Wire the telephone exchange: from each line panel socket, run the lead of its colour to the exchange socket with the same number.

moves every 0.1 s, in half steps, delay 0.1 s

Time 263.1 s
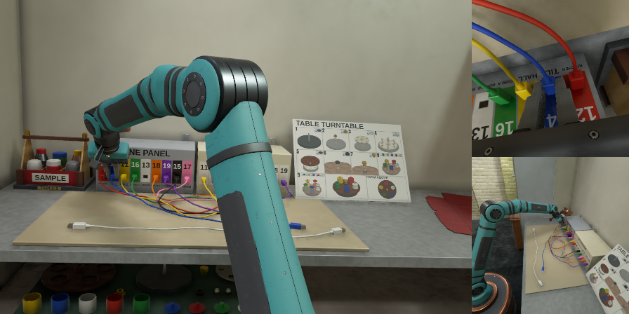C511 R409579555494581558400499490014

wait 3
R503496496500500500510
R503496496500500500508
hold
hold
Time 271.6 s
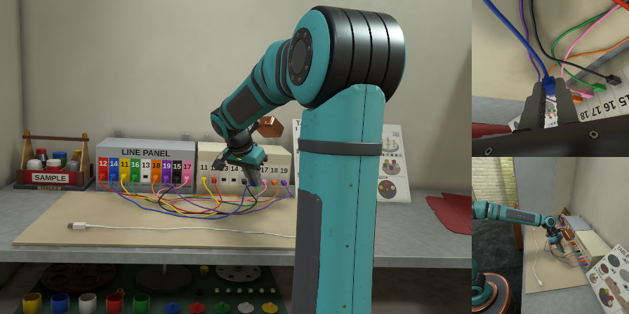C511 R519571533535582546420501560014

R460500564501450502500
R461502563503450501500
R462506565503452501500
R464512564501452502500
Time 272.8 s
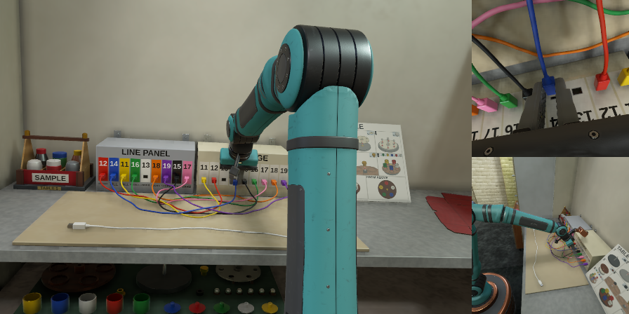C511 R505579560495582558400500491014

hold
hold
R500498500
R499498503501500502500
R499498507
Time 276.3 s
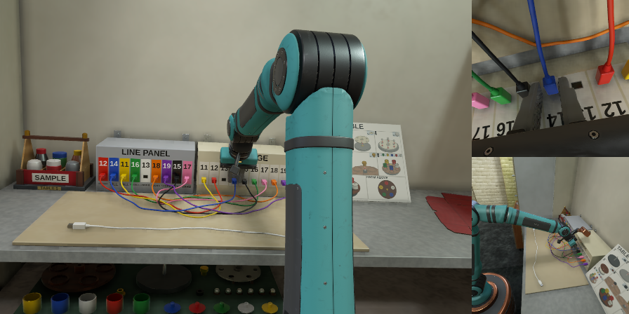C511 R505578564494581558401500490022

R494478469500480500500
R486468451500470500500
R470462432500462500500
R452460419500460500500
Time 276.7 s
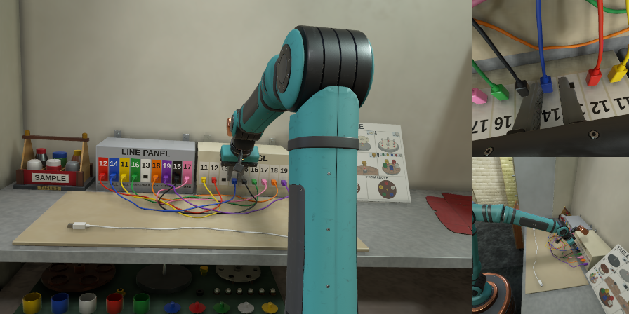C511 R503575559487581557403500478022

R434464410500458500500
R423470404500458500500
R416476403498458501500
R413482402498458501500
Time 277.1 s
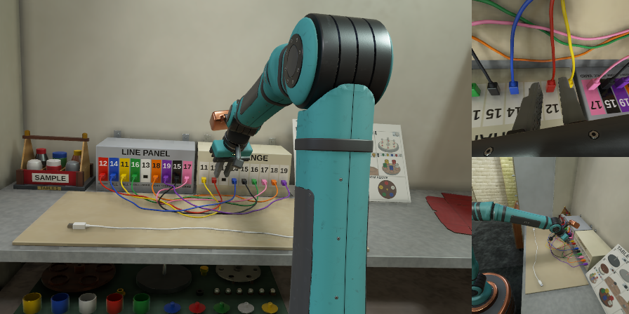C511 R494570546475581553410500457022

R409486404498458501500
R408490406500458500500
R407494407498458501500
R407496407498458501500
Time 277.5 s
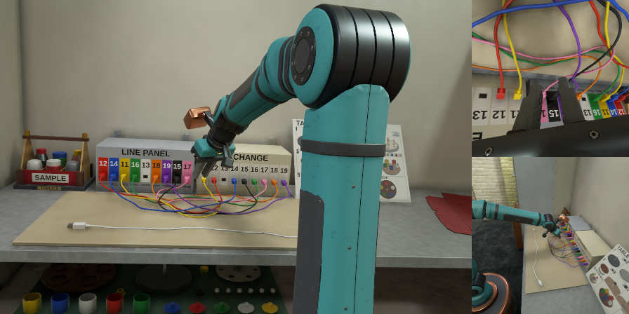C511 R477568529463582544424501434022

R405498408498458501500
R405500408499458503500
R403500409499458503500
R405504408498458501500
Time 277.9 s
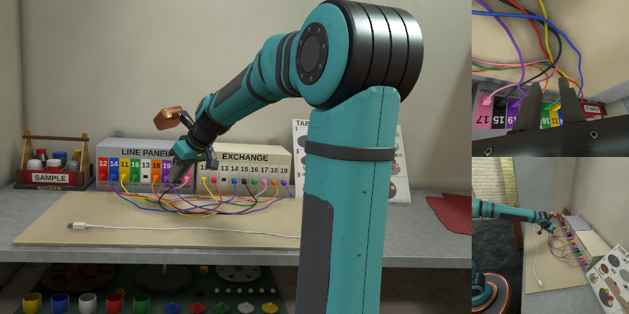C511 R460568514453582533443500418022

R403508409500458500500
R404510411498458501500
R404512411498458501500
R405514413498458501500
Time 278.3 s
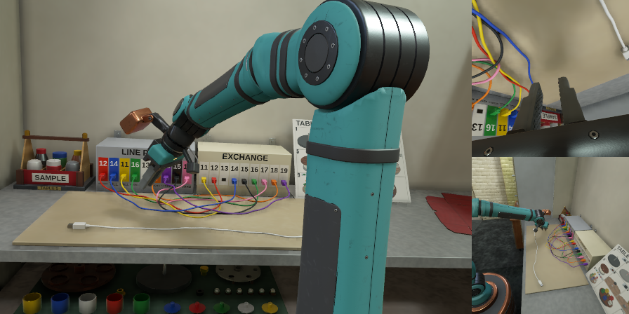C511 R444569499446582521464500407022

R405518413500458500500
R405522413498458501500
R411526416498458501500
R420528425498458501500
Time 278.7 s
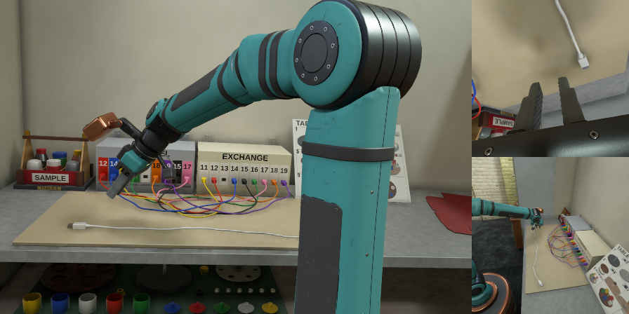C511 R427572484443582507488501401022

R437526439498462501500
R454522455498470501500
R474516473498480501500
hold
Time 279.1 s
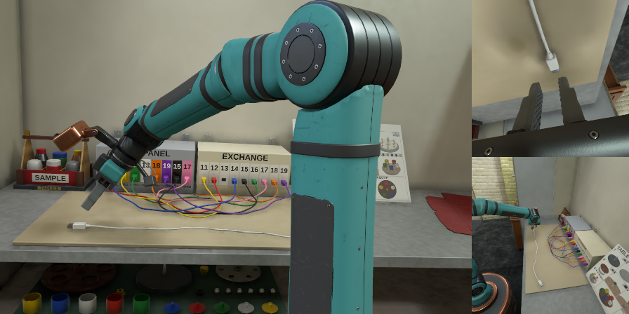C511 R417577475443582495509500400022

R497500495
hold
hold
R496512497
R492526497500498500500
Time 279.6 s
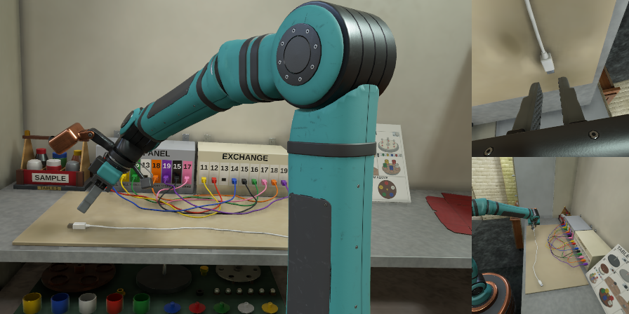C511 R416578474443582493512500401022

R491540495
R494544496
R498538496
R501530497
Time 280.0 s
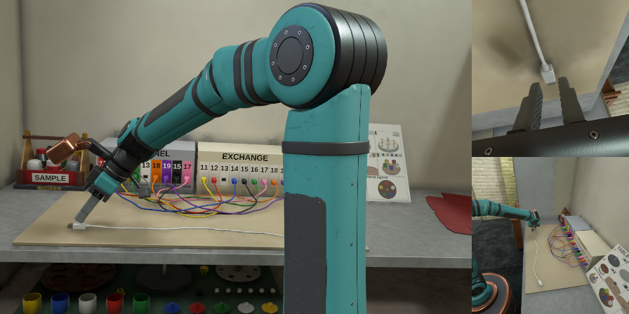C511 R414584473443582492513500401022

R502516499
hold
hold
hold
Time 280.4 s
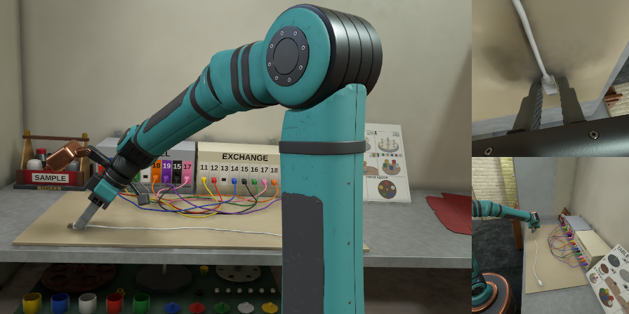C511 R414588473443582492513500401022

hold
hold
hold
R504496498
hold
hold
R502498499500500500478
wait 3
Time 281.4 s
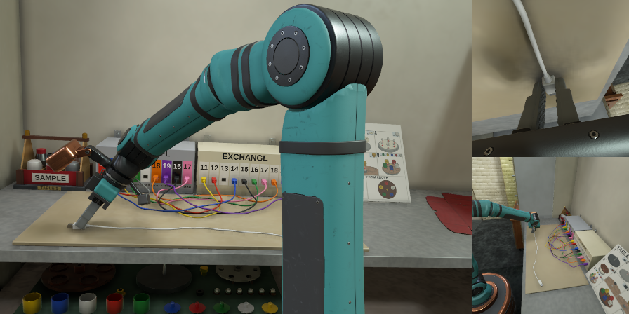C511 R414588473443582492513499401014

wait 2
R503490501501504502500
R504478505501510502500
R508462516500520500500
R513450536502532499500
R519446558502540499500
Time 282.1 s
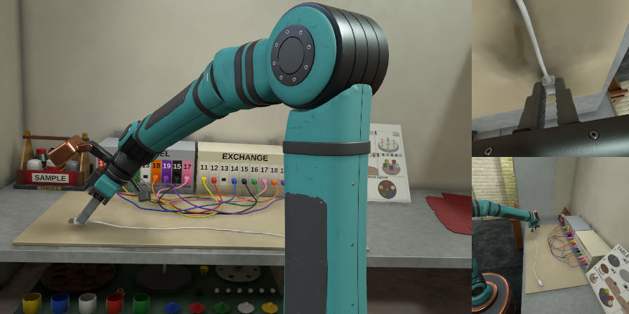C511 R414585474442582495508500400014

R523450571501544502500
R525458579501546502500
R526466581500546500500
R525470584502546499500
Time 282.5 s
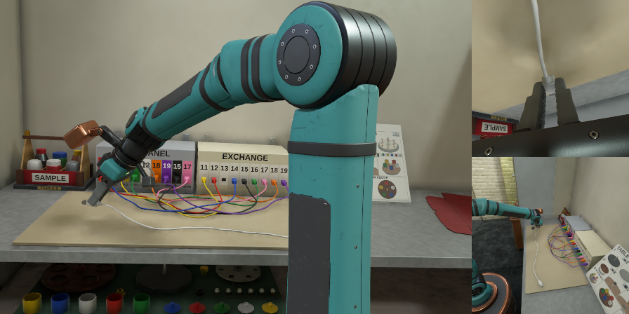C511 R418577487443582511480499402014

R525474584502546499500
R525478585503546501500
R525480585503546501500
R525484585502544499500
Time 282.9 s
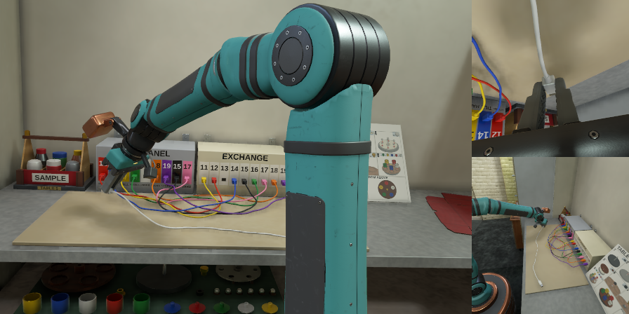C511 R422573500448582524458499409014

R525486585502544499500
R525488588502546499500
R525490588502546499500
R525492588502546499500
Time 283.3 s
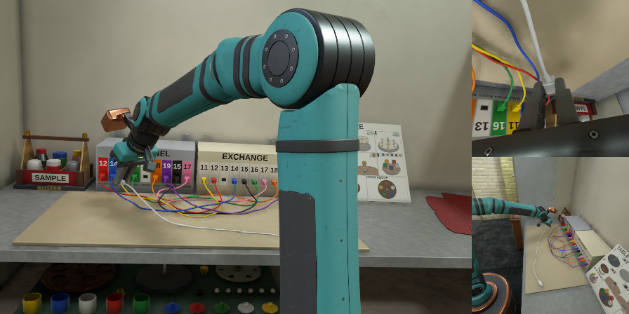C511 R427571516457582538433499426014

R525496588503546501500
R522500587503546501500
R522502587502546499500
R520506588500546500500
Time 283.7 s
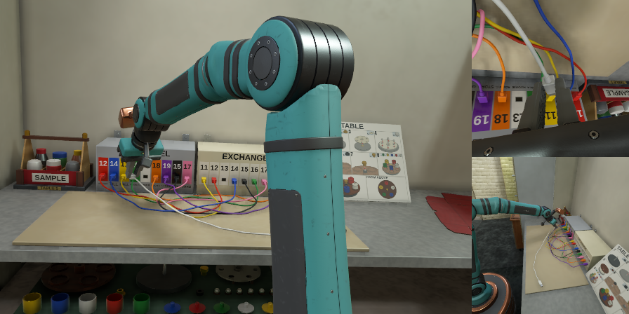C511 R430570530467581548417499444014

R520512588500546500500
R517520583502546499500
R514528571502546499500
R506530555502540499500
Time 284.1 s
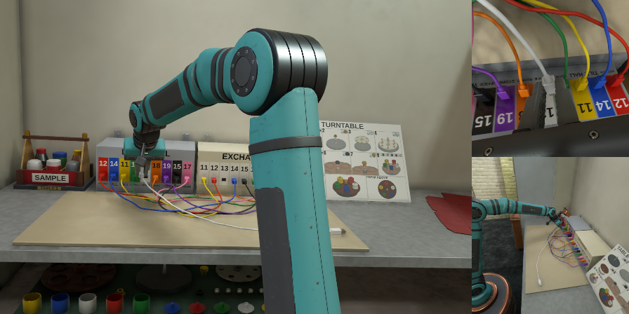C511 R434573544481582554405499468014

R502528537502532499500
R501520521502522499500
hold
hold
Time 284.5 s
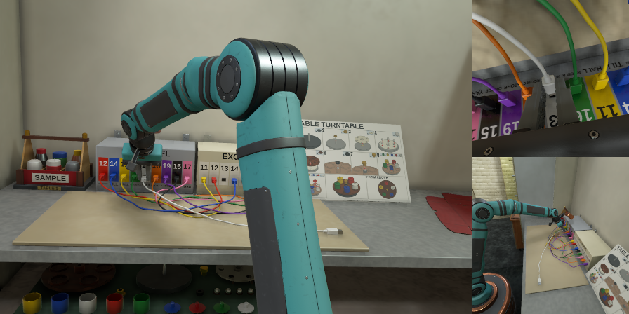C511 R434578553493581558401500489014

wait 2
R500498500
R500498504
R500498509
R502496513
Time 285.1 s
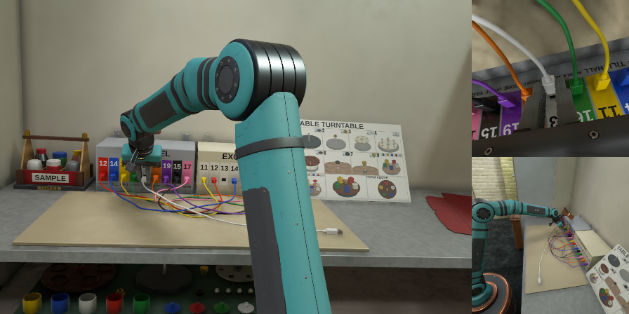C511 R434578553494581558401500490014

R502496514
R502496514
R500498513
R500498513
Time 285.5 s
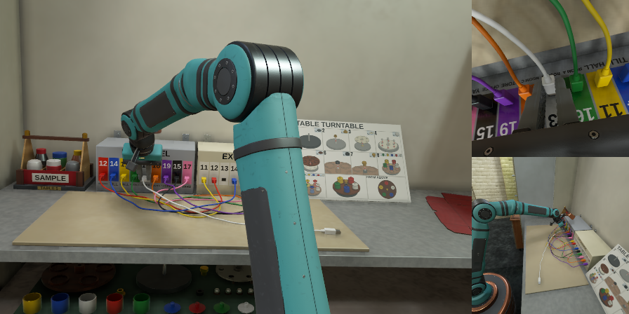C511 R434578556494581558401500490014

R501498515
R500498518
R501498520
R500498522
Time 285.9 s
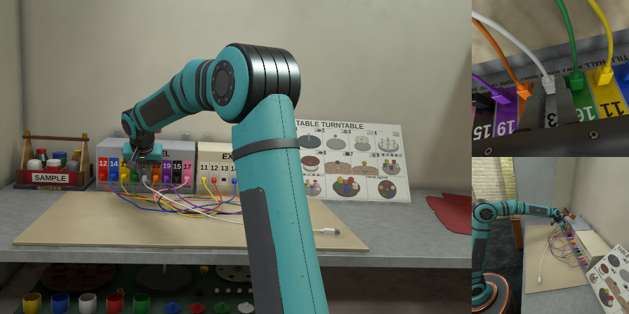C511 R434578557494582557401500490014

hold
R501498515
R501498515505500502500
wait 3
R500498504
R503500496
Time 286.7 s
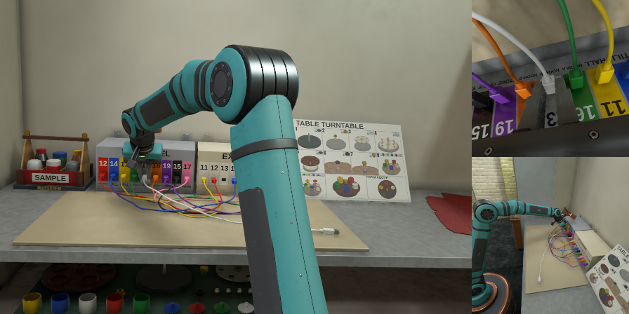C511 R434578558494582556400500490014

R504500494
hold
R505498496
hold
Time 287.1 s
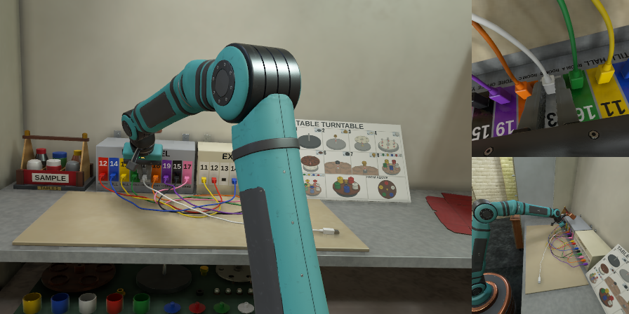C511 R434578558494581559400499490014

hold
R503496496500500500500
hold
R503496496
hold
R503496496500500500510
R503496496500500500508
hold
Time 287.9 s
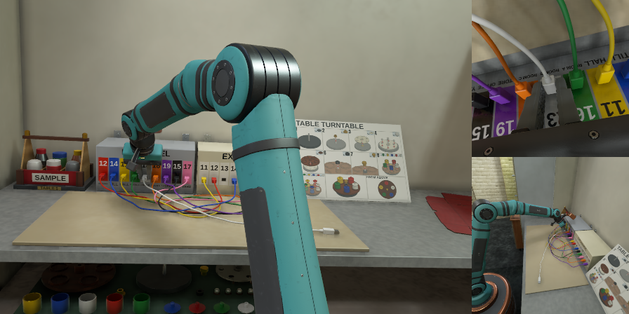C511 R434578558494581559400500490024

hold
R503494496500502500500
R506488488500508500500
R511480477498518501500
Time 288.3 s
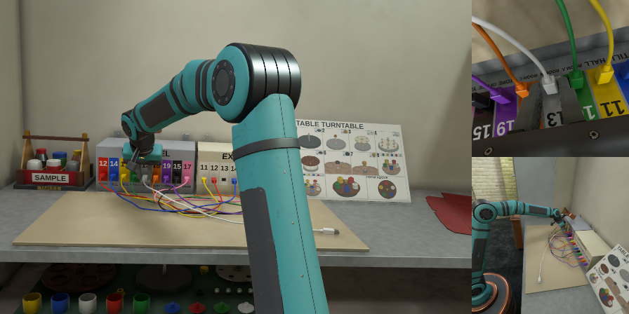C511 R434578557494581559400500490022

R525470464498528501500
R544464452498536501500
R567462441499540498500
R589466435499542498500
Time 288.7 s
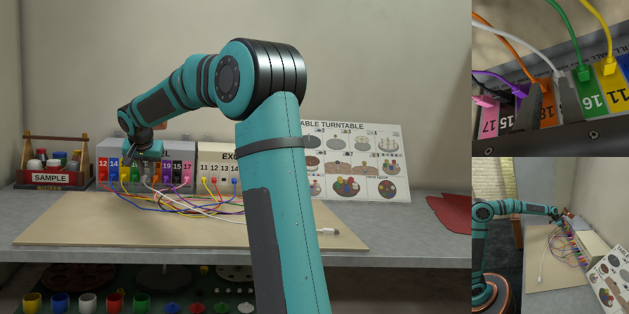C511 R437574552502581558400499504022

R607470431499542498500
R617476430500542500500
R623480432500542500500
R625484433500542500500
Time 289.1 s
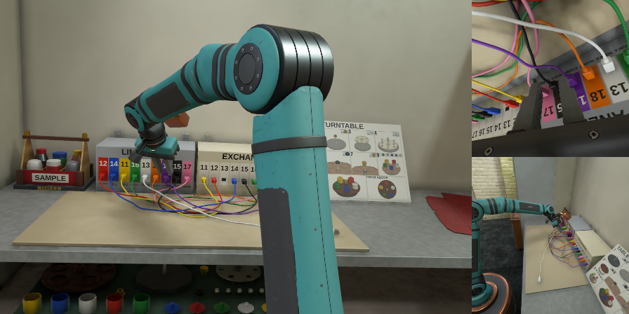C511 R455569540518581556405499531022

R627488437497542499500
R630492438497542499500
R631496439497542499500
R631498439499542498500
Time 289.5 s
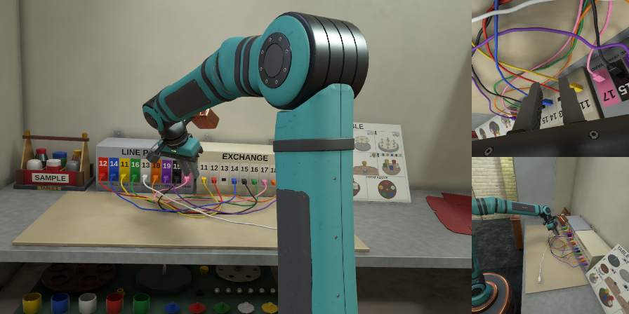C511 R476567529530582549415499553022

R631500439499540498500
R631500439499542498500
R632502441497542499500
R630504442497542499500
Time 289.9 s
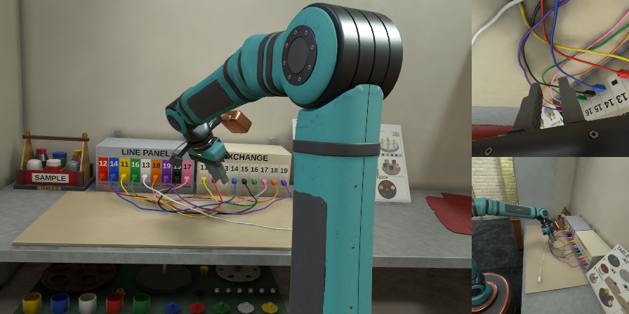C511 R498568518541582541431499572022

R631506444497542499500
R630508442499542498500
R632510443500542500500
R631514444500542500500
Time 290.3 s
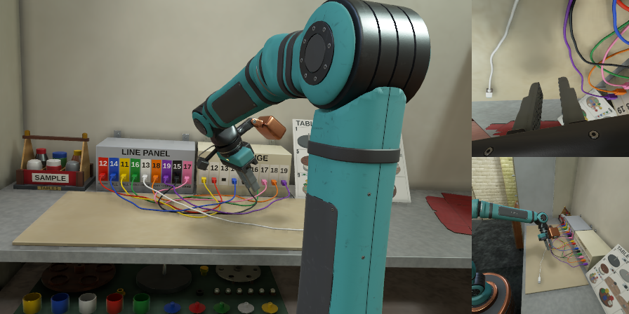C511 R520569509550582529450500587022

R631516444500542500500
R628518443499542498500
R628522443499542498500
R623524446497542499500
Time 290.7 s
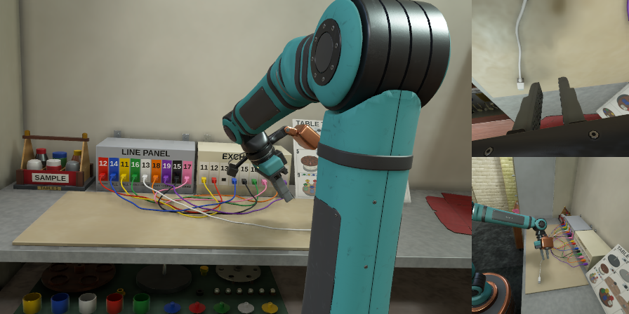C511 R539572500554582518470499595022

R610526452497542499500
R589526459497538499500
R567522468499532498500
R544516477499524498500
